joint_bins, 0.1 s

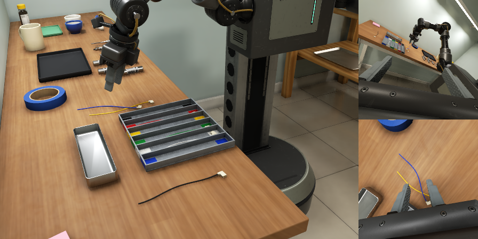R joints -6 132 -21 100 -72 25 49, 277 -700 75, -23 -26 -94, -75 67 0, 36. L joints 75 27 -31 97 -64 39 -82, 486 45 269, -28 -96 -7, -90 24 36, 110. Torso joints 545. Camera 1100 -839 436, -80 31 -51, 38 92 -4

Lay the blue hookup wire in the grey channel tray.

127 124 128 130 130 123 131 37 128 128 128 128 128 128 128 255 128
